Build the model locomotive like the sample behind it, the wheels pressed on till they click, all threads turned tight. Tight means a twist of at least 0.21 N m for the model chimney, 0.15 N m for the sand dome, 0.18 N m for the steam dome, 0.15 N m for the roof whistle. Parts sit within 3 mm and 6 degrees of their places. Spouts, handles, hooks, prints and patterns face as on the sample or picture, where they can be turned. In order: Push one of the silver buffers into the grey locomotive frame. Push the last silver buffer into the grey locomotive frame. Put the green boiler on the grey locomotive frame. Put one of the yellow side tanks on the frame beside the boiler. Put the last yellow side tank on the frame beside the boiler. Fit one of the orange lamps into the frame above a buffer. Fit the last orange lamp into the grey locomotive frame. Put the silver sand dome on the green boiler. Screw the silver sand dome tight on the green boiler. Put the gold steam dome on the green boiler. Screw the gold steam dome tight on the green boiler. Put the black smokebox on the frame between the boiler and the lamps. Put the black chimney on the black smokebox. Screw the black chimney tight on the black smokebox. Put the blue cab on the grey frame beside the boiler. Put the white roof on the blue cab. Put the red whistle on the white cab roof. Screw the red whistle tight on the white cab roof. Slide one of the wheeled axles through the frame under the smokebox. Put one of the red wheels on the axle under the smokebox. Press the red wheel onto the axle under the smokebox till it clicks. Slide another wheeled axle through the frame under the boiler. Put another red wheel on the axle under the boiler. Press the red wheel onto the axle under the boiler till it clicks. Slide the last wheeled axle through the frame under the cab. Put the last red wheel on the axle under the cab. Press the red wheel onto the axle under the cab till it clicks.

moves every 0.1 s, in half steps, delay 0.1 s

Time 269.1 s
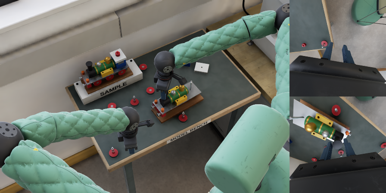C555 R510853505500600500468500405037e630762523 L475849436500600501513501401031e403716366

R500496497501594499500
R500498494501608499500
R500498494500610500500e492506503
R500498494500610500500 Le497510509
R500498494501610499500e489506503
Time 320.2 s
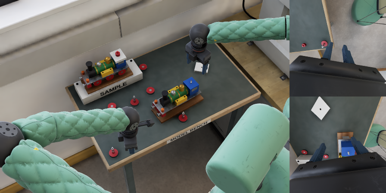C555 R548852544500600500572500430082e667767510 L475849436500600500513501401031e403716366

R535540577500464500500
R526564560503466500500
R521586548503466500500e462518519
R516590535501468501500
R515586531501470501500
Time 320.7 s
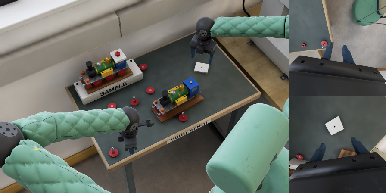C555 R556865564500600499590499456082e665770511 L475849436500600501513501401031e403716365

R512566522501478501500
R506542514501486499500
R503522506501492499500
R501510501500494500500
R503502500
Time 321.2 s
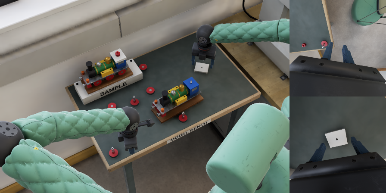C555 R559881570501600500596499473082e660774513 L475849436500600500513501401031e403716365

hold
hold
hold
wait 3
R499502499503500500500
R496510502503498500500
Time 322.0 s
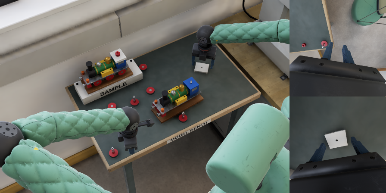C555 R559882570500600499597500474082e660774513 L475849436500600500513501401031e403716365

R496518502
R497520500
R500514497
R500506497
R500500497
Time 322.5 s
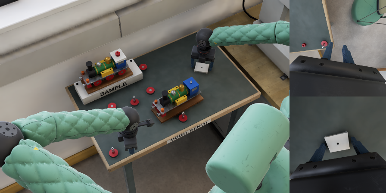C555 R558887571500600500597500475082e658776514 L475849436500600500513500401031e403716365

hold
R500496497500500500474
R500496497
hold
hold
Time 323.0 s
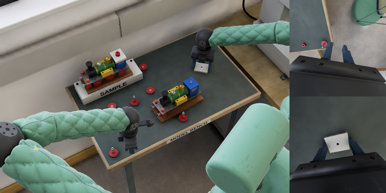C555 R558887571500600500597500475067e658776514 L475849436500600501513501401031e403716365

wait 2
R500484497
R500468494
R497440489501508501500
R492416479501516501500e507478498
R491400472500524500500e507470498
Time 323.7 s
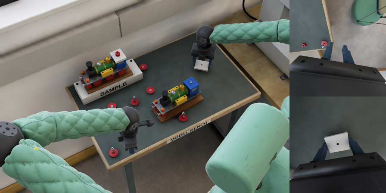C555 R558880570500600501596501471067e660775513 L475849436500600500513500401031e403716365

R488392466499528499500
R486390462499532499500
R485394458500532500500
R480412451500532500500
R476430438500532500500
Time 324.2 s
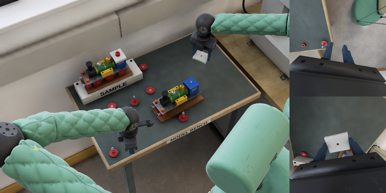C555 R554853561500600501585501447067e667768510 L475849436500600501513501401031e403716365

R470456422499532501500
R462474406499532501500
R461492399499530499500e476496513 Le499510507
R459502395499530499500e471498516
R462510406500528500500e468502516
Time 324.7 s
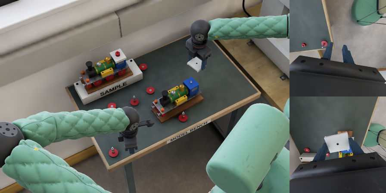C555 R546846539500600501567500425067e668766510 L475849436500600500513501401031e403716365

R471516423499524501500
R482518450499516501500
R491518469500508500500
R497514486500504500500
R498508493
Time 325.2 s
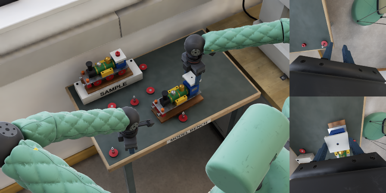C555 R541851525500600501554501416067e664767512 L475849436500600500513501401031e403716366

hold
hold
hold
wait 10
R500498497
R500500497
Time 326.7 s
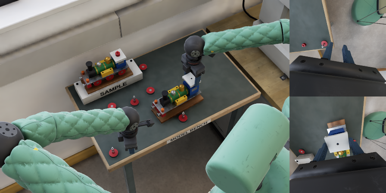C555 R541852525500600501554501416067e663767512 L475849436500600500513501401031e403716366

R500502497
R500502497499500499500
R500504497
R500506497
R500508497
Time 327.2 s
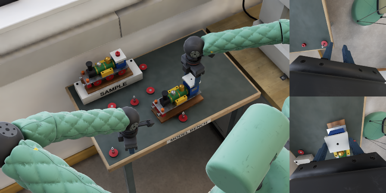C555 R541853525500600500554500416067e663768512 L475849436500600500513501401031e403716366

R500508497
R500506497
R500506497
R498506496
R498506496
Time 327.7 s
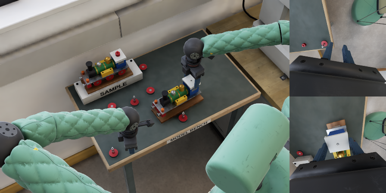C555 R541856525500600500554499416067e662769512 L475849436500600500513501401031e403716366

R500506497
R500506497
R500510497
R500514497
R499498499
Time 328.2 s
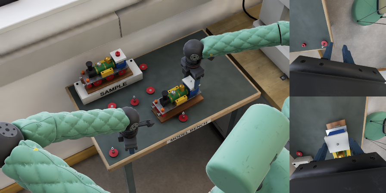C555 R540857525500600500554500416067e662769513 L475849436500600501513501401031e403716366

R500498497
hold
hold
hold
hold
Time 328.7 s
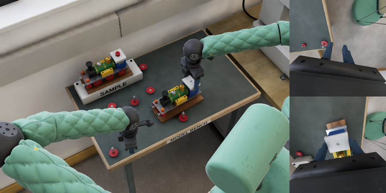C555 R540857525500600500554499416067e662769513 L475849436500600500513500401031e403716366

R501498496500500500510
R501498496500500500505
hold
R500498497
hold
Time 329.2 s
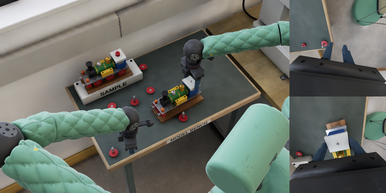C555 R540858525500600500554500416072e662769513 L475849436500600501513501401031e403716366

R500490497
R500482497
R500478497
R500482497
R500488497
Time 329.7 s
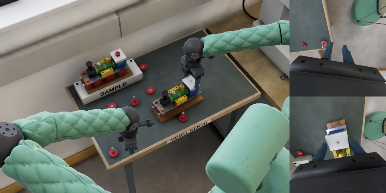C555 R540855525500600500554500416072e662769512 L475849436500600501513501401031e403716366

hold
R500496497500500500460
R500496497500500500460
R500496497500500500460
R500496497500500500466
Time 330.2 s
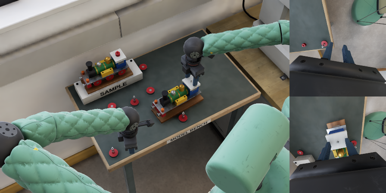C555 R540854525500600500554499416036e663769512 L475849436500600500513501401031e403716366

hold
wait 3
R501498496
R501502496
R500506497
R500508497
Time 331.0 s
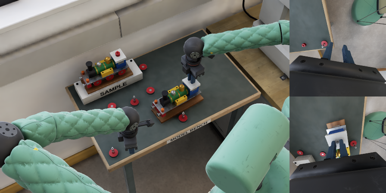C555 R541855525500600499554499416012e663769512 L475849436500600500513501401031e403716366

R500508497
R500508497501500501500
R500510497
R500514497
R500518497
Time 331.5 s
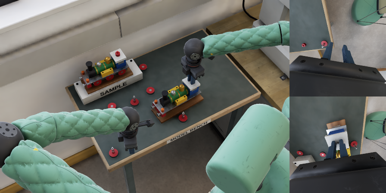C555 R540856525500600500554500416012e663769512 L475849436500600501513501401031e403716366

R500524497
R500528497
R500532497
R500536497
R499498499
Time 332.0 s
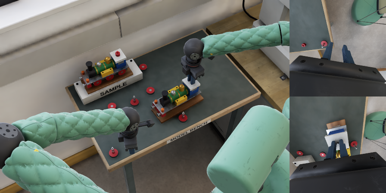C555 R540856525500600500554500416012e662770513 L475849435500600501513501401031e403717366

R500498497
hold
L501494493
hold
hold
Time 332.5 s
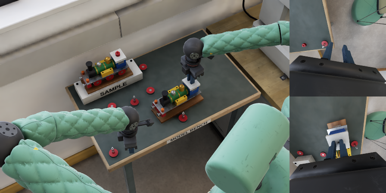C555 R540856525500600500554500416012e662770512 L474849436500600500513500401031e403716366

hold
hold
R500496497
hold
hold
hold
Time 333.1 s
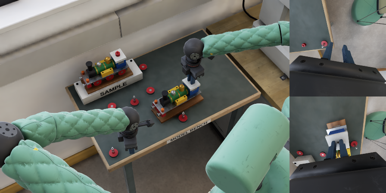C555 R540856525500600500554500416012e663770512 L475849436500600500513501401031e403716366

R500496497500500500511 L494504506500508500507e484538502
L485512516500518500500e473562496
R500486497 L474520528500528500500e477562503
R497474497 L467524538500536500500e490544513
R490462504500494500500 L466526539500540500500
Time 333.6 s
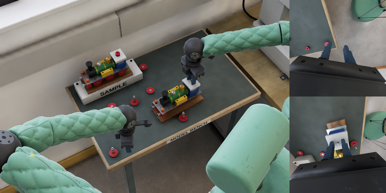C555 R540854525500600500554500416023e663770512 L471852440500600500498500400038e399724364

R478456515500486500500 L467526540501540501500
R458448529500476500500 L467524540501540501500
R442442541500466500500 L466526539500540500500
R433440547500462500500e426482532 L463526539500540500500e502538524
R432438548503460500500e424478530 L466526539500538500500e503534525
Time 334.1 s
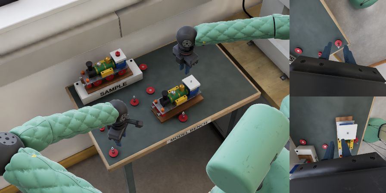C555 R531843532500600499569500428023e656767515 L462859451500600500463500407038e398732367

R432434548503460500500 L467524540503540500500e505538527
R433436547500460500500 L468526539503540500500e505542527
R435438548500460500500 L466524539501540501500
R435438548501460501500 L466524539500540500500
R435440546501462501500 L467526540500540500500
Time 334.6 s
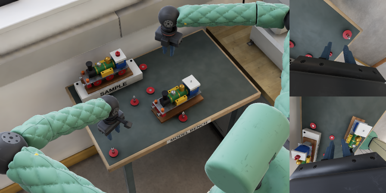C555 R513827545500600499590500457023e639761521 L453866463500600500433500426038e399739372

R440446540501466501500 L467524540500540500500
R455458529501474499500 L467524540501540501500e511542529
R472470521501484499500 L466524539501540501500e511540527
R485480510501490501500e463494507 L467524538501540501500e511546527
R492486503501494501500 L470524538500538500500e509552525
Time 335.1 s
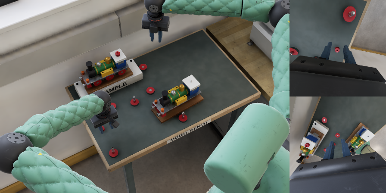C555 R501817554500600500598500480023e625758524 L444874474500600500411500455038e400747376

R496490499 L473518532500532500500e512544528
L478516523500526500500
R500498497 L483508517501518501500
L493506507501510501500
L497500503
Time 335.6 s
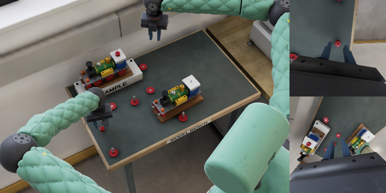C555 R500816555500600500598500482023e624756524 L438879481500600500403500478038e401754380

hold
L500496497
hold
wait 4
L499508499
L497520500500500497500
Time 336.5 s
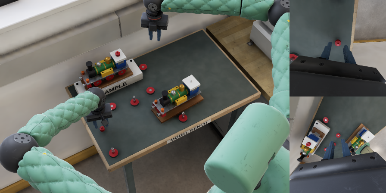C555 R500816555500600500598500482023e624756524 L437879481500600500402500478038e401755380

L497532500
L497534497
L501528496
L500514497e512522520
Le510512515
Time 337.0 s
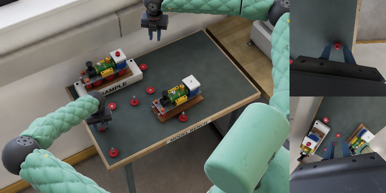C555 R500816555500600500598500482023e624756524 L437886482501600500402501478038e401761381

L500498497
hold
L500496497501500501478
hold
hold
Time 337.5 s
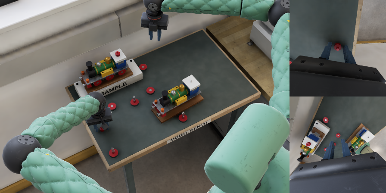C555 R500816555500600500598500482023e624756524 L437887482501600500402501478038e402760382

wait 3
L500496497500500500492
hold
hold
L500484497
L503468497
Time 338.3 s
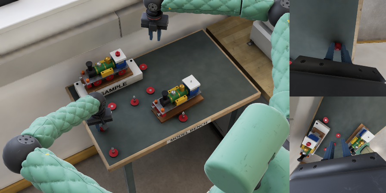C555 R500816555500600500598500482023e624756524 L437887482500600500402500478021e402760382

L514446502500504500500
L531430508500508500500
L550414517500510500500e519468524
L560408521500512500500e528462535
L567404525500514500500e529462533
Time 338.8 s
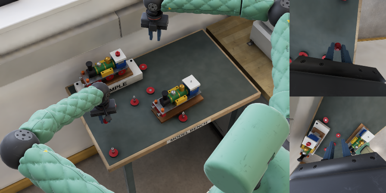C555 R500816555500600500598500482023e624756524 L444871485500600500401500484021e402753382

L570406525500514500500e531470535
R498496496 L574412526499514499500e535474539
L583422529499514499500e542478548
L593438533500514500500e550490558
L599454536500514500500e555500564
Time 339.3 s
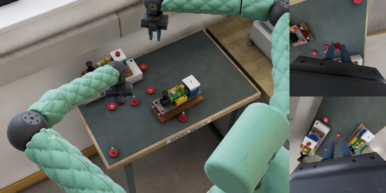C555 R500816555500600500598500482023e624756524 L464849493500600500400500496021e410740389

L604472538500514500500e561512569
L606484540501514499500e564516569
L610492541501514499500e570522572
L609496540503514500500e573528572
L607496538501514501500e577530570
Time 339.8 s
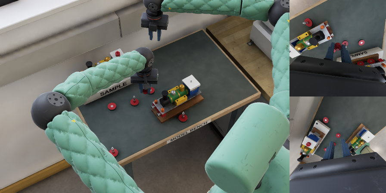C555 R500816555500600500598500482023e624756524 L491844504501600499400501509021e425738405

L610498538500514500500e581534569
L607500538501514499500e584534566
L607502538501514499500
L607506538500512500500
L607508538500512500500e595546560
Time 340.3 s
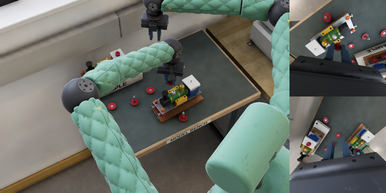C555 R500816555500600500598500482023e623756524 L519845516501600499402501522021e444742421

L597510534503512500500e589542551
L581508530503510500500e577540540
L553510517501508499500e559538531
L530510506e539532520
L510510501e522532512
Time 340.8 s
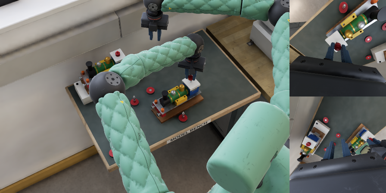C555 R500816555500600500598500482023e623756524 L540849524501600499405501530021e463748431

L503508497
L500502497501500501500
L500498497
hold
hold
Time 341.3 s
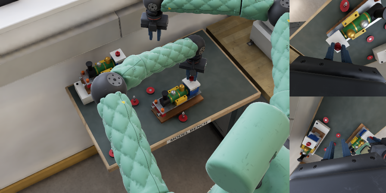C555 R500816555500600500598500482023e623756524 L541851525500600500405500530021e464750432

hold
hold
hold
hold
hold
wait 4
